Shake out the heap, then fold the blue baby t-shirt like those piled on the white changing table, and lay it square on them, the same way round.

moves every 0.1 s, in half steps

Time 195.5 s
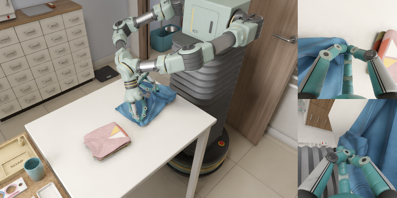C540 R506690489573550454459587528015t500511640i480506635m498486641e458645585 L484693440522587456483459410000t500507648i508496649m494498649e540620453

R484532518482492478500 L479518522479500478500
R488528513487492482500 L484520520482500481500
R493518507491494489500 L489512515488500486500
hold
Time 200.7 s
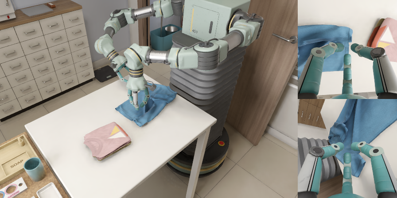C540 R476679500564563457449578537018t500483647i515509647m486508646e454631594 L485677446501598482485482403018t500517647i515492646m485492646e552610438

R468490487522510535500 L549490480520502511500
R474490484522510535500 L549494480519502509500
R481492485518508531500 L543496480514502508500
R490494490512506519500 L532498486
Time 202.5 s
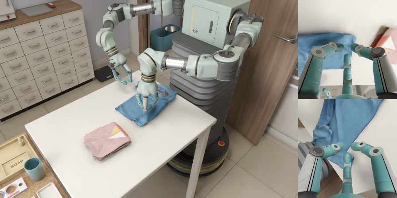C540 R469679497545582464436558551018t500483647i515509647m486508646e452622588 L493676441493600494485493401018t500517647i515492646m485492646e566612427

R503498500 B519513500
L501500493501500499500 B525516499
B521513500
hold
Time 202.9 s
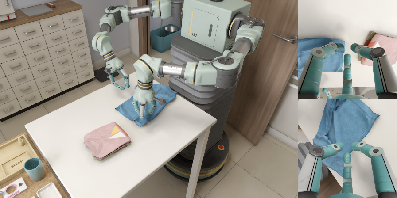C540 R466679487545582464437557552018t500483647i515509647m486508646e449622578 L490677431494600495485494401018t500517647i515492646m485492646e563612418

hold
hold
hold
hold
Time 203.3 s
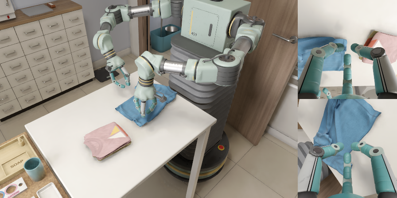C540 R467678489545582463436558551018t500483647i515509647m486508646e449622579 L491675433493600494485493401018t500517647i515492646m485492646e563612417

hold
hold
hold
hold
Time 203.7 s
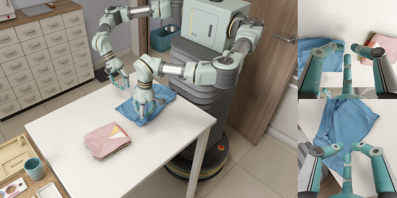C540 R466679487545582464436558551018t500483647i515509647m486508646e449622578 L490677431494600495485494401018t500517647i515492646m485492646e562612418

hold
hold
hold
hold
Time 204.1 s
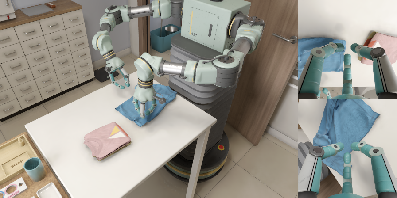C540 R466679487545582464436558551018t500483647i515509647m486508646e449622578 L490676432494600494485493401018t500517647i515492646m485492646e563612418

R501498496504504501500t500497500i503501500m497502500 L510500512500492500500t500506500i505497500m495497500
R500498494507508504500 L518502528503484500500t500508500i507496500m493496500
R500498492509510505500i502501500 L524502542503478500500
R500500492510512507500 L527504547503476500500
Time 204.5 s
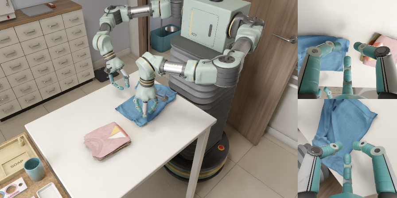C540 R466679486542584465438555556023t500480647i517510647m483510646e449621577 L493677436494600495494495400032t500524647i521488646m479488646e563611417

R500500489511514505500 L527504550503474500500
R498502487514516505500 L527506553503472500500
R498504487514518505500 L529508557504468498500
R498504484516520507500 L532508560504466498500
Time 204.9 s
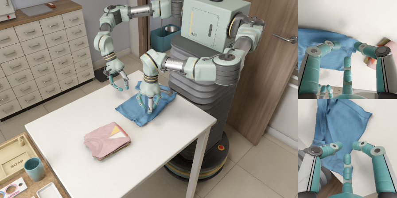C540 R465680484537587468442548565024t500480647i517510647m483510646e449620573 L497679444495600496510496401034t500525647i522488647m478488646e563610417

R498504484516524507500 L533510564504464498500
R497504483519526506500 L535510568503464500500
R497506483519528506500 L535512571504462498500
R495506482519530506500 L535514571504460498500
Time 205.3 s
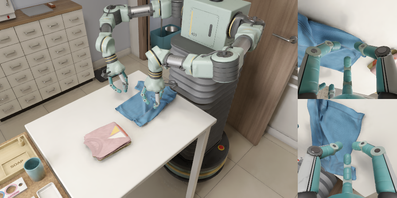C540 R464681482530591473451539578024t500480647i517510647m483510646e449618568 L503681455497600497531498405034t500525647i522488647m478488646e562608418

R495506479519532506500 L533514570504460498500
R495508479520536505500 L532514568504460498500
R497508480520538505500 L531514567504460498500
R497508480520540505500 L529514568504462498500
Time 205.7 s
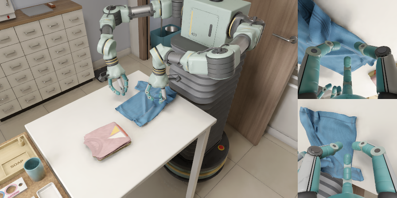C540 R462683479524595477465530589024t500480647i517510647m483510646e450617562 L507683465498600498549499413034t500525647i522488647m478488646e558606420

R497508480519540506500 L529514566504462498500
R498508482517542505500 L526512563503466497500
R498508482517540505500 L523514554503468497500
R498510482516540504500 L519514547501472499500
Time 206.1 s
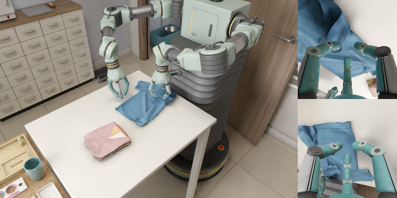C540 R461685476516597483486520597024t500480647i517510647m483510646e451616555 L511686475500600499566500425034t500525647i522488647m478488646e554605424

R497510483516536504500 L515516539501476499500
R498512484514534502500 L512516531503480500500
R498512484513530501500 L511518524503484500500
R498512484513528501500 L508522518500488500500
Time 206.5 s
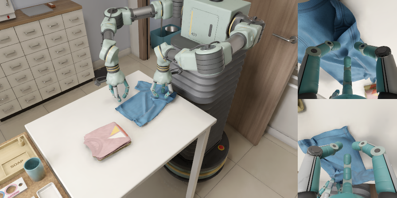C540 R460687473513599488506511599024t500480647i517510647m483510646e452616549 L513689481500600500575500434034t500525647i522488647m478488646e551606427

R498512484510526501500 L506526514500490500500
R498512487510522501500 L505530510
R500514489509520503500 L503538506
R503514491509516503500 L503542503
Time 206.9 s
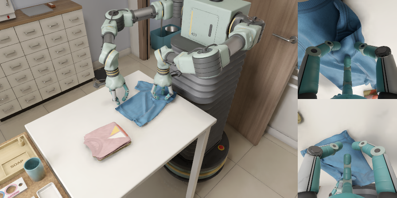C540 R459690471511599493521505598024t500480647i517510647m483510646e454617544 L514695483500600500578500437034t500525647i522488647m478488646e549610428

L503534500
hold
R503498500
L501498501
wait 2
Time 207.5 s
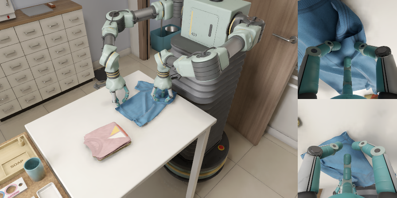C540 R459691470510599495524503597024t500480647i517510647m483510646e455617542 L514698483500600500578500437033t500525646i522488646m478488646e549614428

Lt500501500
hold
R501496501
R500496503
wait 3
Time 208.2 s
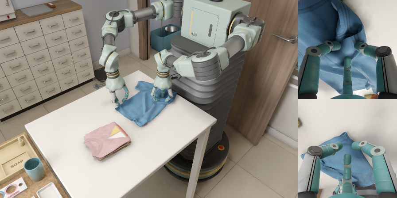C540 R459691470510599495524503597024t500480647i517510647m483510646e455617542 L514698483500600500578500437034t500525647i522488646m478488646e549614428

Lt500500501
Li500499501
L503500500
L503504500
L503506500i501499500
Lt500501500
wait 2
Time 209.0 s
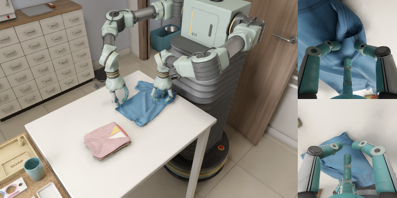C540 R459691470510599495524503597024t500480647i517510647m483510646e455617542 L514699483500600500578500437034t500525646i522487646m478488646e549614428

Lt500501500
hold
R503498500 L501500501t500497500i497502500m503501500
R503500500 L501484501t500495498i494504498m506503498e504496496
R503502500 L501468501t500485494i482510491m518510491e504486496
R504504501 L500458503t500477489i473516483m527516483
R504504501 L500458506500498500500t500482492i479512487m521512487
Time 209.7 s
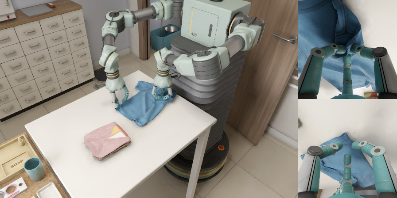C540 R459692470510599495524503597024t500480647i517510647m483510646e455618542 L514695483500600500578500437003t500511641i509496640m492496640e549612428

R506502500 L495464511500494500500t500493497i489506494m510505495
R503502500 L491470519499488501500t500497500i494503499m505502499
R503502500 L481474526499480501500t500500501i497501500m502500501
R503502500 L476478535499472501500t500501501i499499501m499499501
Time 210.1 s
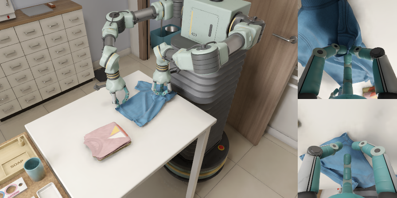C540 R459693470510599495524503597024t500480647i517510647m483510646e455618542 L512690485500600500581500441004t500511643i509496642m492496642e547607430

R503502500 L467480544499466501500t500501501i500499501m498498502
R503502500 L463484551499460501500t500502502i502498502m497497502
R503502500 L461488556499458501500t500502502i503498502m497497502
R503502500 L459492558499458504500t500502501m497498502
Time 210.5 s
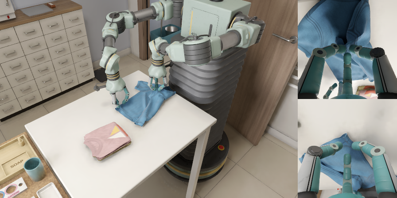C540 R459694470510599495524503597024t500480647i517510647m483510646e455619542 L506688493499600499592500460010t500514645i511494644m489494644e540603438

R503502500 L458496559499458504500t500507502i507496503m493496503
R503502500 L458498559497458506500t500507501
R503502500 L457500561497458506500
R503502500 L457502561497460506500
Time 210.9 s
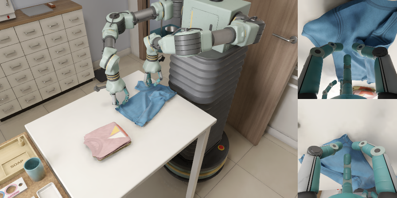C540 R459694470510599495524503597024t500480647i517510647m483510646e456619541 L499688503497600497599502483023t500520646i517490647m483490647e533601449

R503502500 L457504561499462504500i501499500
R503502500 L457504558500466506500e468512560
R504504498 L458504557500470506500
R506504500 L459506552500472506500
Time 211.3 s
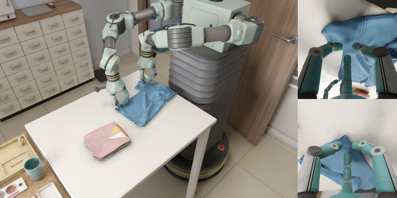C540 R459695470510599495524503597024t500480647i517510647m483510646e456620541 L492689513496600496600505504025t500521646i518490647m483490647e527601460

R506506500 L459514552500476503500
R504506501 L461522548501478501500e478542553
R501508501 L467530541501484501500e483564539
R501510501 L477534530501488501500e490576526
